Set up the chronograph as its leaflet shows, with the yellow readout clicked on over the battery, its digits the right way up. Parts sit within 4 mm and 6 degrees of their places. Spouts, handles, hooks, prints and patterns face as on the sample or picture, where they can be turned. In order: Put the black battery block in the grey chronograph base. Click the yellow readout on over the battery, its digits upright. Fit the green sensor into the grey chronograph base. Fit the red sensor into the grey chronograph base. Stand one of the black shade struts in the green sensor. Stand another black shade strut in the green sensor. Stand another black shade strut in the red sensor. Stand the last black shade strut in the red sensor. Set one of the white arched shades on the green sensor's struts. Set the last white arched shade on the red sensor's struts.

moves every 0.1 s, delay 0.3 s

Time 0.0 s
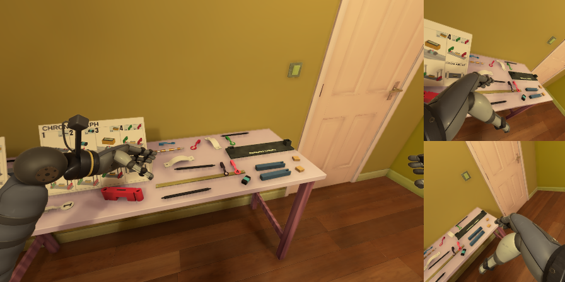C529 R604556322435550557569508572096t515488623i521606624m504606625r487607622l472604602e624599234 L454575353584552515523491403096t515512623i521394624m504394625r487393622l472396602e384608280 E513530

hold
Lm500502500
Li498500500m500519499r500511501l500502501
Li496500500m500544485r500542494l502524507
Li495500500m502555462r502563467l506554496
Lm502540456r503550448l507561468
Li498500500r502523457l505538455
Ll501511465
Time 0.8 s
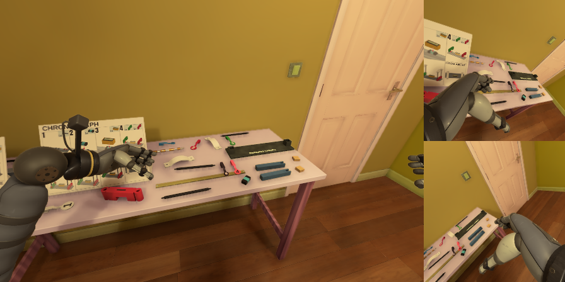C529 R604556322435550557569508572096t515488623i521606624m504606625r487607622l472604602e624599234 L454575353584552515523491403085t515512623i518395624m504428617r487423620l473411608e384608280 E513530

Lm500501494l500500486
Lt500499500i500501500m500500495r500499495l500499494
L504500503498500500500t500491501i500509501
L510500508495499500500t500487501i500511501
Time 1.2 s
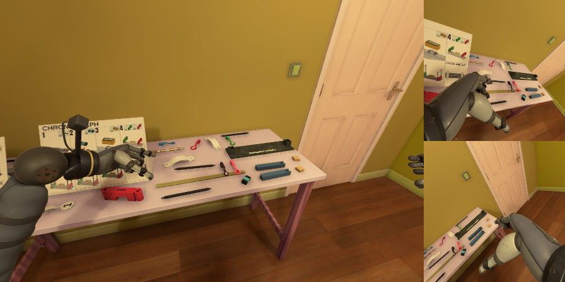C529 R604556322435550557569508572096t515488623i521606624m504606625r487607622l472604602e624599234 L454575353584552515523491403071t515512623i515395624m506457579r490461570l478462564e384608280 E513530

L518500514491498500500t500485501i500515501
L526501518487498501500t500487500i500514500
L533503521486497502500t500487500i500513500
L537506523486496503500t500486500i500512500
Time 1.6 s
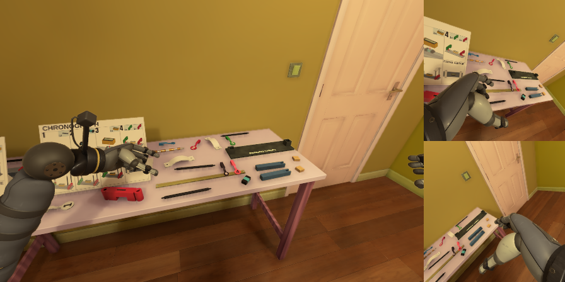C529 R604556322435550557569508572096t515488623i521606624m504606625r487607622l472604602e624599234 L457575355584553513524485404056t515502624i516405625m506456574r490460566l478461560e384606283 E513530

L540509522487495505500t500487500i500511500
L541511520489494506500t500497500i500504500l501500499
L541513518492493507500t501486497i501516497m500500498r500500498l501499498
L541515516495493507500t500498500i500503500m501500500r501500500l501500500
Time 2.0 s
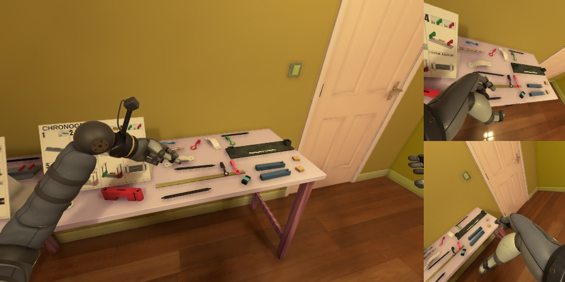C529 R604556322435551557569508572096t515488623i521606624m504606625r487607622l472604602e624599234 L472577364582558505529466410031t515485624i516422625m506456574r490460566l478461560e391598301 E513530

L541517514498492508500m500500501r500500501
L540519512500491509500t501490498i501510498m500500499r500500499l500500499
L540521511503490509500t499501500i499498500m500500501r499500500l499500500
L539523510505489509500t499503501
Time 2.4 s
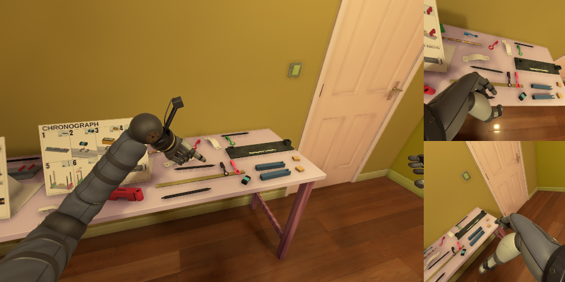C529 R604556322435551557569508572096t515488623i521606624m504606625r487607622l472604602e624599234 L490584372574567506542461418017t516476624i516432625m506457573r490460566l479461559e409595316 E513530

L537525508506489509500m500500501r500500501l500500501
L535525507508489509500
L533526506509489508500
L531526505510489507500
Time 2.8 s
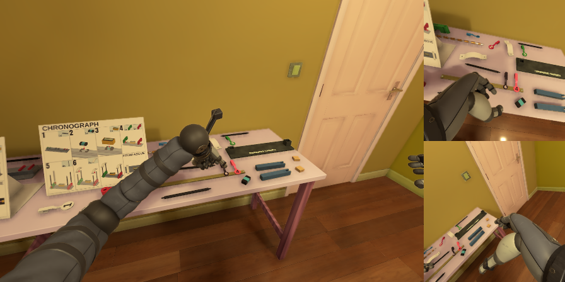C529 R604556322435551557569508572096t515488623i521606624m504606625r487607622l472604602e624599234 L507594377562576520559472424019t515477624i515430625m506457574r490460566l478461559e427595323 E513530

L529527505510490507500
L527527506509491506500e532503497
L521523506507493504500
L513516505504496502500
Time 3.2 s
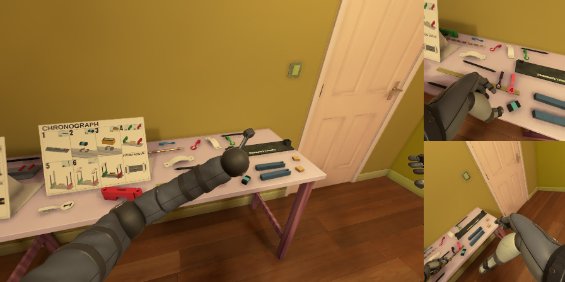C529 R604556322435551557569508572096t515488623i521606624m504606625r487607622l472604602e624599234 L521606381548578540573490433021t515479625i515428625m506457574r490460566l478461560e444597324 E513530

L506509504502499501500
L502504502
L500502501
hold
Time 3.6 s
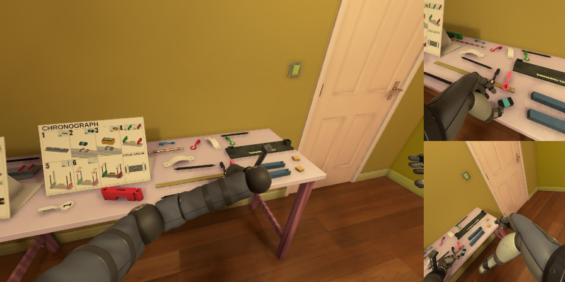C529 R604556322435550557569508572096t515488623i521606624m504606625r487607622l472604602e624599234 L529614383539577551579500439021t515479625i515428625m506457574r490460566l478461560e455598322 E513530

hold
L500500501
L503502504
L507504509500499500500
L510509512
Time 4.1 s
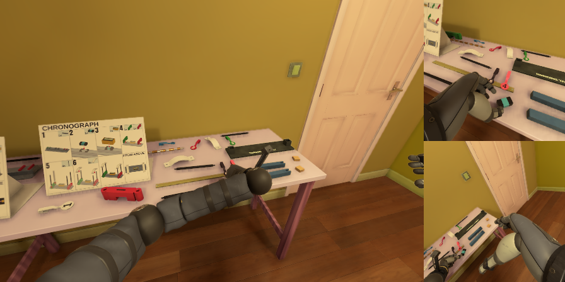C529 R604556322435550557569508572096t515488623i521606624m504606625r487607622l472604602e624599234 L529615384539577551579500439021t515479625i515428625m506457574r490460566l478461560e456598322 E513530

L510512512500499500500
L506513508
L502511503t500493499i500503500
L500508500i500504500
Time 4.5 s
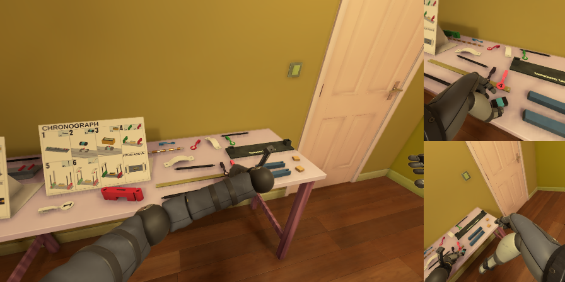C529 R604556322435550557569508572096t515488623i521606624m504606625r487607622l472604602e624599234 L533619389538577551580500440021t515479625i515428625m506457574r490460566l478461560e461598321 E513530

L500504499t500494500
Lt500496500i500504500
Lt500497500i500504500
Lt500496500i500504500
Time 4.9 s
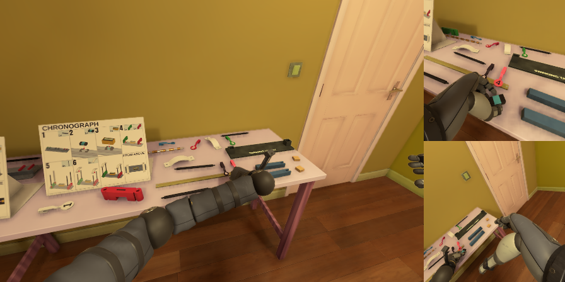C529 R604556322435550557569508572096t515488623i521606624m504606625r487607622l472604602e624599234 L533622390538577551580500440014t515473624i515431625m506457574r490460566l478461560e462599320 E513530

Lt500496500i500504500
Lt500499500i500501500
Lt501496499i501505499m500500499r500500499l501500499
L500496500t501491497i501509497m500500497r500500497l501500497
L500492500t501490497i501511497
L500487500t501489497i501511497m500500497r500500497l501500497e499492504
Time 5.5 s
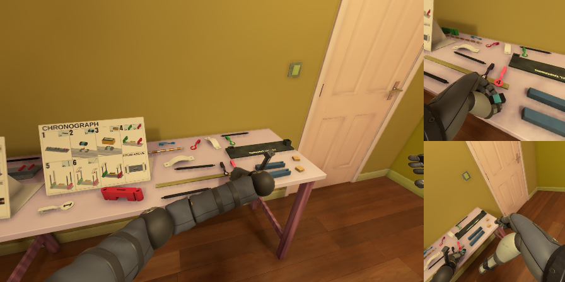C529 R604556322435550557569508572096t515488623i521606624m504606625r487607622l472604602e624599234 L533623389538577551580500440009t515470625i515434626m506457574r490460566l478461560e462599320 E513530

L500486500m500500497r500500497l501500497
L500489500m500500497
L500495500m500500497r500500497l500500498
Lm500500497l500500498
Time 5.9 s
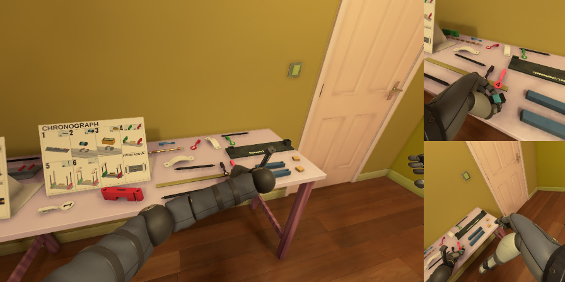C529 R604556322435550557569508572096t515488623i521606624m504606625r487607622l472604602e624599234 L533619390538577551580500440008t515469624i515436625m506457571r490460563l479461556e461598321 E513530

Lm500500497r500499497
hold
Lm500500497r500499498l500499499
hold
hold
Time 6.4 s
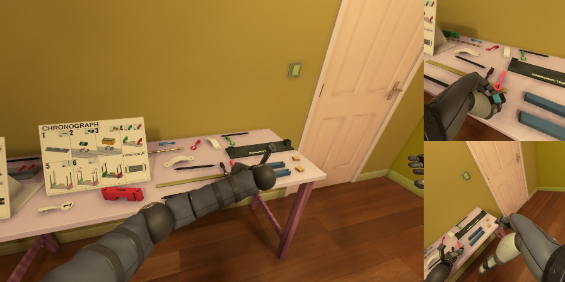C529 R604556322435550557569508572096t515488623i521606624m504606625r487607622l472604602e624599234 L533617390538577551580500440008t515469624i515436625m507456566r490460558l479461553e462596322 E513530

Lm500499499r499499499l500499499 E507500
E528501
E559502
Lt500489497m500499500r500498499l500499499 E592503
E619504
E637504
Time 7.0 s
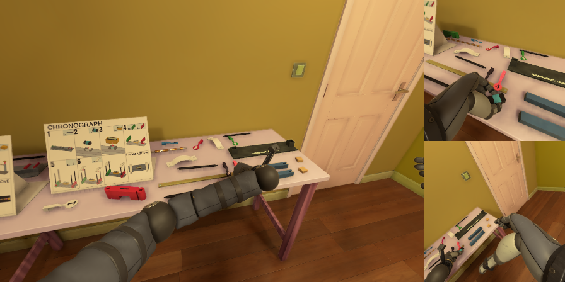C529 R607556318437550559572508569096t515488623i521606624m504606625r487607622l472604602e624599230 L539617388540577550578500437008t515469624i515436625m507456563r490458557l478459551e465596323 E515530

E643504
E636504
E617504
E588503
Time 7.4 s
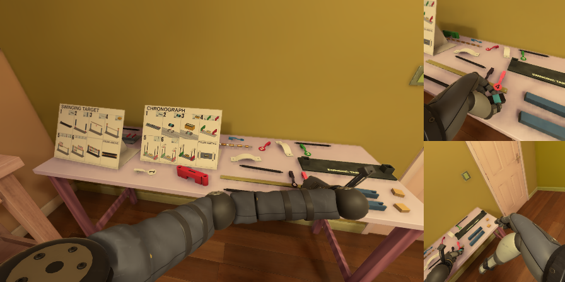C530 R634556260470550581595508530096t515488623i521606624m504606625r487607622l472604602e610599173 L604617353558577527541500409009t514469624i515436625m507455563r490457556l478458551e509596327 E541530

E552502
hold
hold
hold
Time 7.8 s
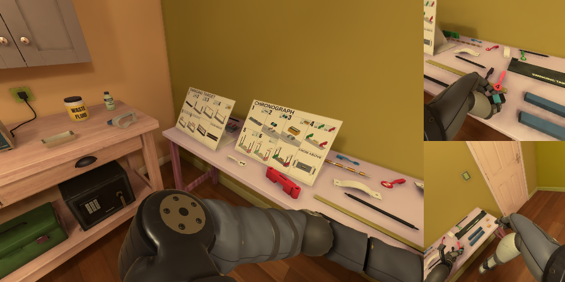C531 R628556185516550585597508477096t515488623i521606624m504606625r487607622l472604602e564599123 L651616281564577493489500401009t514469624i515436625m507455563r490457556l478458550e556596308 E572531

hold
hold
hold
hold
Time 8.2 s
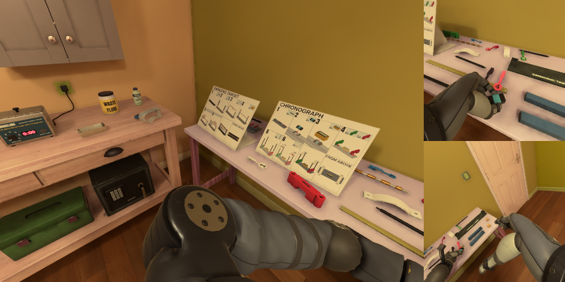C531 R624556174523550583595508469096t515488623i521606624m504606625r487607622l472604602e554599118 L655616267563577488481500402009t514469624i515436625m507455563r490457556l478458550e562595303 E577532

R500498500 L500498500
R500494500e500494500 L500494500e500494501
R499490500e500490500 L500489500e500489501
R499486500e499486500 L499486501e500486501
R499483500e500483500 L499483501e499483500
R500479500e500479500 L500479500e500480500
R500476501e502477499 L500476500e501478500
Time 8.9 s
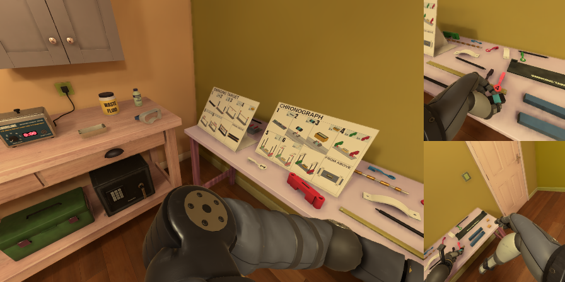C531 R624555174523550583595508469096t515488623i521606624m504606625r487607622l472604602e554598118 L655616267563577488481500402009t514469624i515436625m507455563r490457556l478458550e562595303 E577532

R500476500e502477499 L500476500e501479500
R500479500e501479500 L500479500e500480500
R500479500e500480500 L499479500e500480500
R499479500e500480500 L499479500e500480500
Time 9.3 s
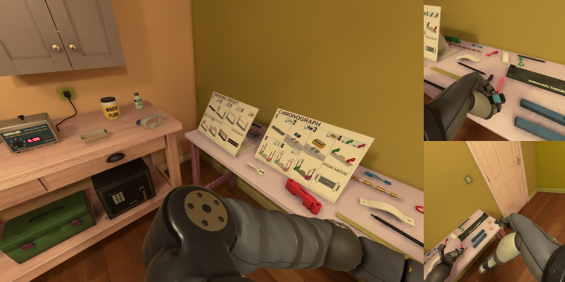C531 R624554175523550583595508469096t515488623i521606624m504606625r487607622l472604602e555596118 L655615268563577488481500402009t514469624i515436625m507455563r490457556l478458550e563594303 E577532

R499479500e500480500 L500479500e500480500
R500481501e500481500 L500481500e500480500
R500481501e500480500 L500480500e500480500
R500481500e500481500 L500481500e500481500
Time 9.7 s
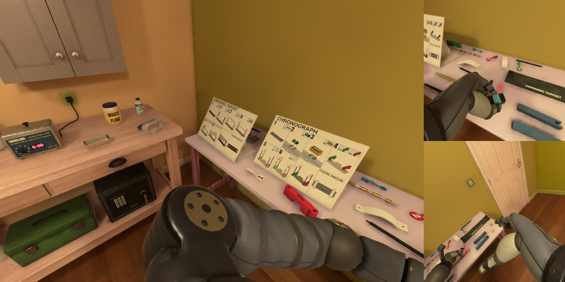C531 R624554174523550583595508469096t515488623i521606624m504606625r487607622l472604602e555597118 L655614268563577488481500402009t514469624i515436625m507455563r490457556l478458550e563595303 E577532

R500481500e500481500 L500481500e500481500
R500481500e500481500 L500481500t502489497e500481500
R499481500e500481500 L500481500e500481500
R499481500e500482500 L499481500e500482500
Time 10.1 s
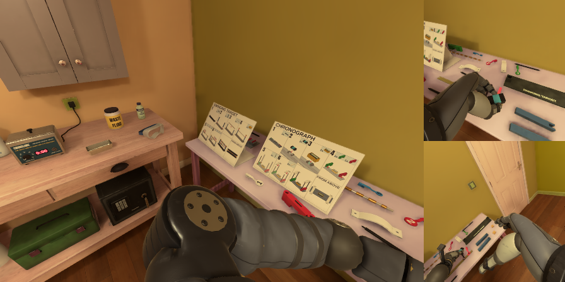C531 R624554175523551583595508469096t515488623i521606624m504606625r487607622l472604602e555597118 L655614267563577488481500402009t514469624i515436625m507455563r490457556l478458550e563595303 E577532

R500481500e500482500 L499481500e500482500
R500481500e500481500 L500481501e500482500
R500483500e499483501 L500483501e499482500
R500481500e499481501 L500482500e500481500
